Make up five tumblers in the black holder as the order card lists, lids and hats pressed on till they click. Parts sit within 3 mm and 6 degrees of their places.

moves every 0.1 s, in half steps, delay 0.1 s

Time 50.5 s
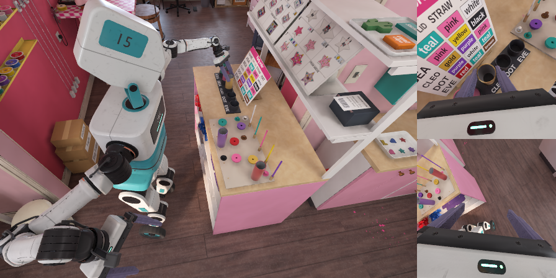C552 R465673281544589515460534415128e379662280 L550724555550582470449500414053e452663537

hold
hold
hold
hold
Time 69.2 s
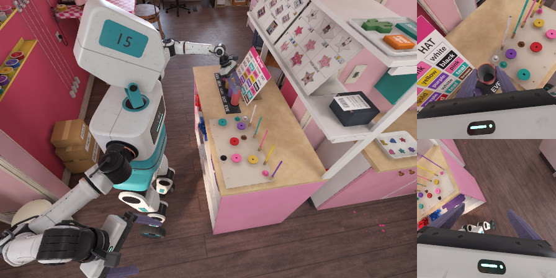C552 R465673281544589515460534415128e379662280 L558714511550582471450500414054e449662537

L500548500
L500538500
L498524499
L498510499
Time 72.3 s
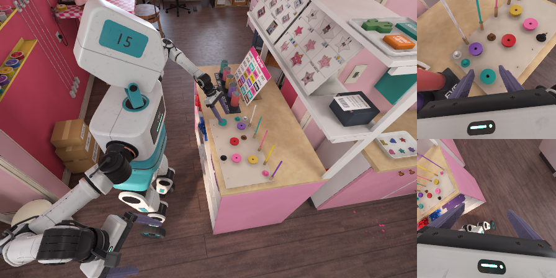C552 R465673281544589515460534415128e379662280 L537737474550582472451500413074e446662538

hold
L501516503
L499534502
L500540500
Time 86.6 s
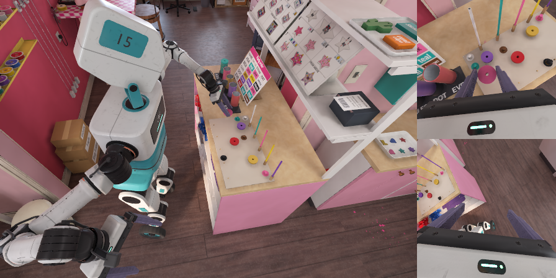C552 R465673281544589515460534415128e380663279 L543724478556582486477499403055e449663537

L486478603502498501500
L488478604
L488478604e442484496
L488480604e449494496
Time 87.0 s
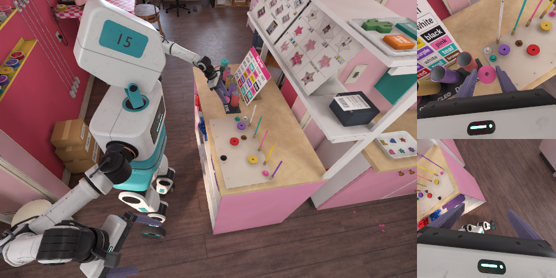C552 R465673281544589515460534415128e380663279 L540719501556582487478500403055e433656538

L490478605501498498500
L490480605
L490480605
L491480606
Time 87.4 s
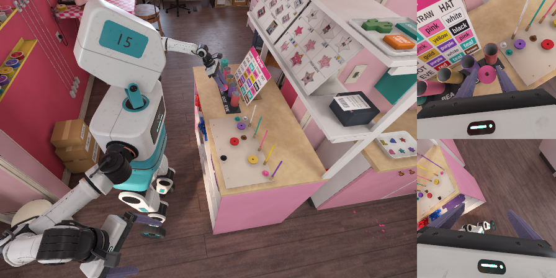C552 R465673281544589515460534415128e380663279 L537714525556582487478500402055e424654536

L494482605
L495486596502498501500
L496488579e514510504
L497492554e508514502
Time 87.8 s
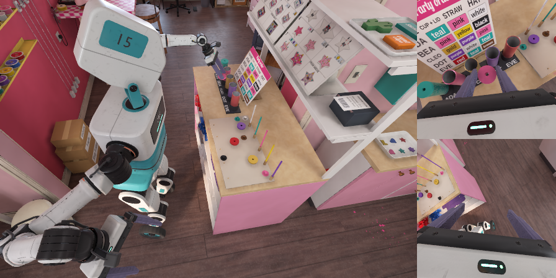C552 R465673281544589515460534415128e380663279 L535710548556582487479500402055e424655537

L499496522e506504501
hold
hold
hold
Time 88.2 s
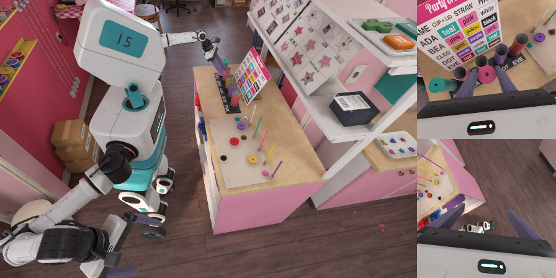C552 R465673281544589515460534415128e379663279 L534709554556582488479500402055e426656537

L517504535
L534508568
L544510579
L543508578
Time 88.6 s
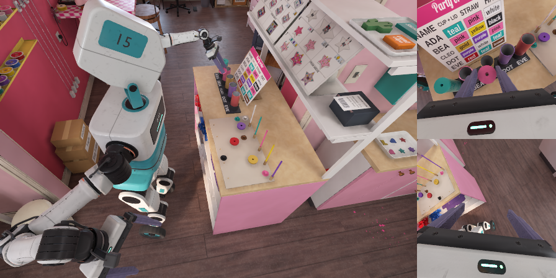C552 R465673281544589515460534415128e379663279 L538710562556582488479500402055e433658538

L533508563
L526508547
L515510530
L508510514
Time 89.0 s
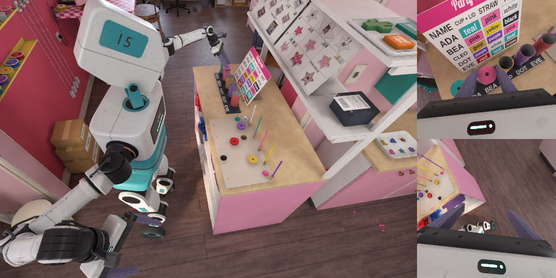C552 R465673281544589515460534415128e380663279 L545712576556582488479500402055e449661537

L501512505
L501514503
L500518500
L500522500
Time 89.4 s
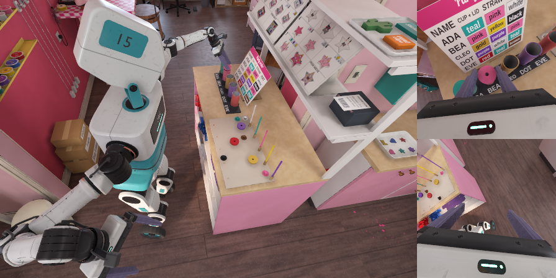C552 R465673281544589515460534415128e380663279 L546714578556582489479500402055e451662537

L500514500
hold
hold
L500514500
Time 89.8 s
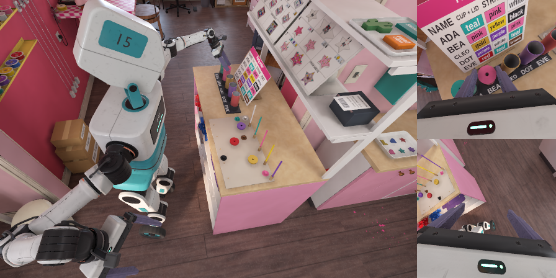C552 R465673281544589515460534415128e380663279 L546717578557582489480501402055e451662537

L500520500
L500526500499500502500
L500530500
hold
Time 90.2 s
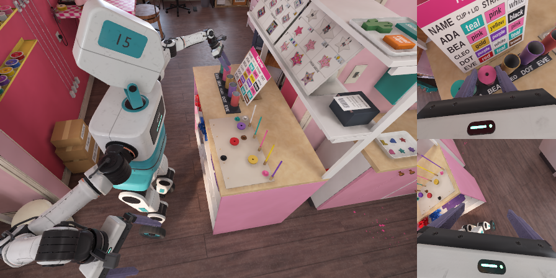C552 R464673281544589515460535415128e379663279 L546717578558581488480500402055e451662537

hold
L500518500
L500506500500502507519
L500502500
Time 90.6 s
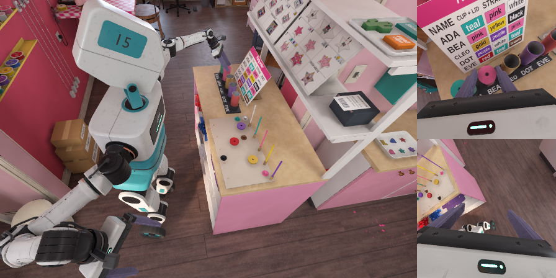C552 R464673281544589515460535415128e379663280 L546717578558581488480500402055e451662537

hold
hold
hold
hold
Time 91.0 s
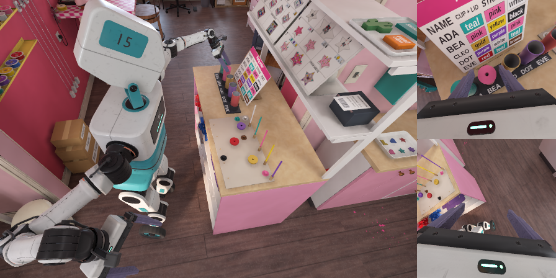C552 R465673281544589515460534415128e380663279 L546717578556582488479500402074e452663537

L498496499
L491478499500498500500
L489460496500494500500
L496460475500492500500
L506474450500490500500
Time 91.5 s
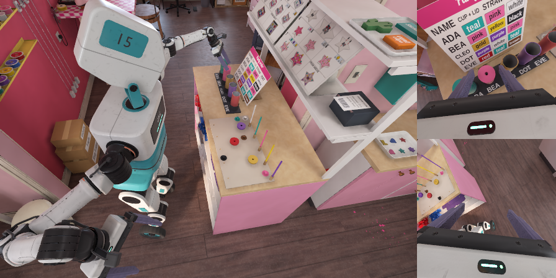C552 R465673281544589515460534415128e380663279 L545712577556582489481500402074e449661537

L517486427498490499500
L523496409498490499500
L523502400500490500500
L524504396500492500500
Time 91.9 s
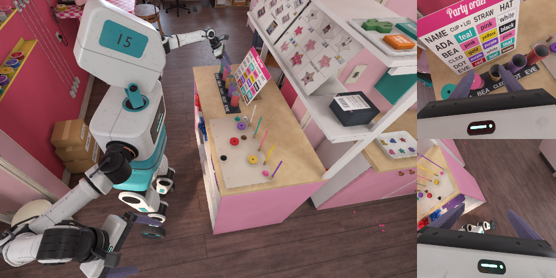C552 R465673281544589515460534415128e380663279 L548709562557582494489500401074e440659538

L525506397498494499500
L524508398497494501500
L523508397497494501500
L524508396500494500500
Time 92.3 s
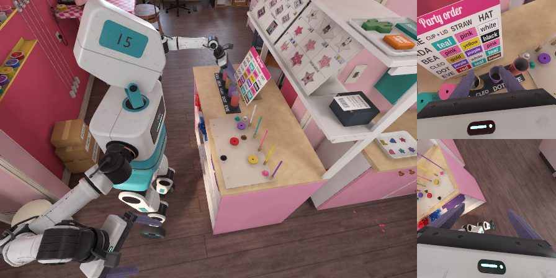C552 R465673281544589515460534415128e380663279 L554710539557582497495500400074e440658538

L523508397500494500500
L523506397498494499500
L520506398497492501500
L520506398499492502500
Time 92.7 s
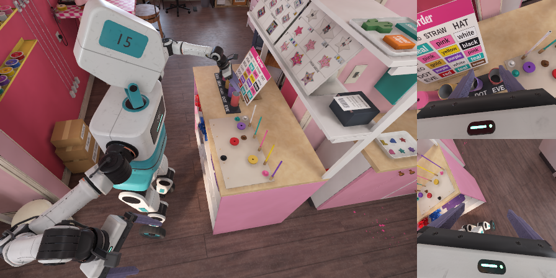C552 R465673281544589515460534415128e380663279 L559711516558582500500500400074e448661537

Re498500499 L518506397500492500500e567512484
L515508398500490500500e569508480
L515512398500492500500
L515518398500492500500
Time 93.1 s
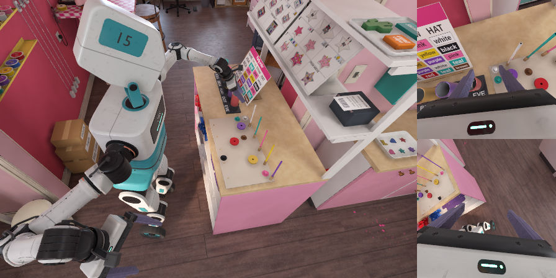C552 R465673281544589515460534415128e380663279 L563713494557582504507500400074e463665534

L515522398498492499500
L514524400498494499500
L514526400500494500500
L516526401500494500500
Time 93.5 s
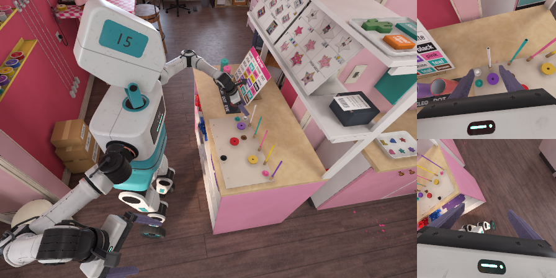C552 R465673281544589515460534415128e380663279 L567717471557582507513500401074e481670524

L516528401500496500500e568518431
L516528401500496500500e565514424
L516528401500496500500
L514530400500496500500
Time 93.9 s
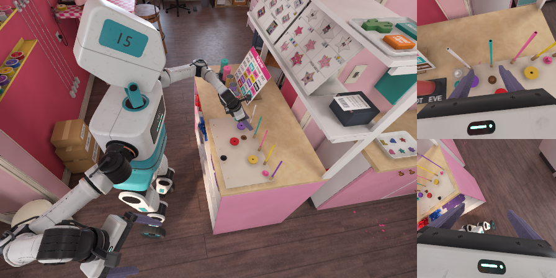C552 R465673281544589515460534415128e380663279 L571724448557582510517500401074e498675508

L513530401498496499500
L515530402
L516532401500498500500
L514532404500496500500
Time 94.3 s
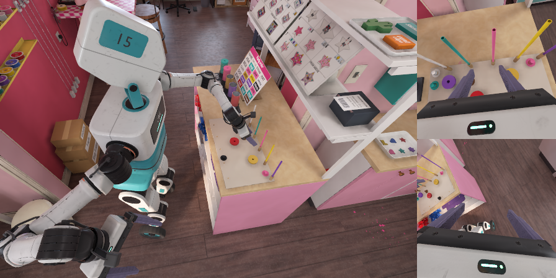C552 R465673281544589515460534415128e380663279 L575730426556582511520500402074e508679488

L512526419
L510520439
L506512466498500499500
L502504489
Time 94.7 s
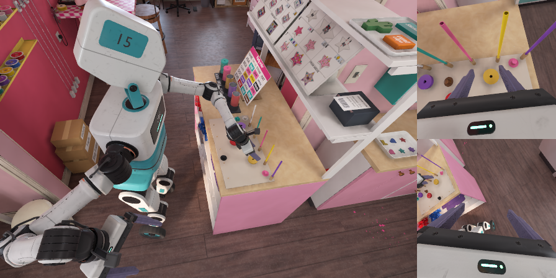C552 R465673281544589515460534415128e380663279 L578736408556582513522500402074e512682469

hold
hold
L502516501
L500534500
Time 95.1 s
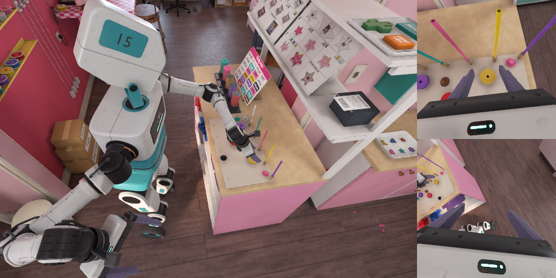C552 R465673281544589515460534415128e380663279 L578737407556582512522500403074e512683468

L500540500
L500536500
L500526500
L500514500
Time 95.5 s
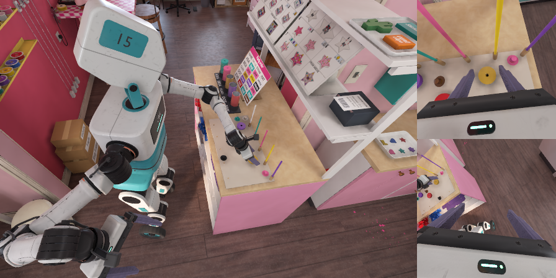C552 R465673281544589515460534415128e380663279 L578745407556582512522500403074e511686468

L500508500
hold
hold
L498498499500500500460
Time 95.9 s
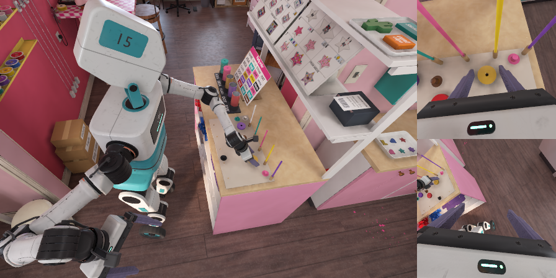C552 R465673281544589515460534415128e380663279 L578747407556582512522500403074e511687468

L500498500500500500460
L500500500500500500460
L500500500500500500460
L500500500500500500490
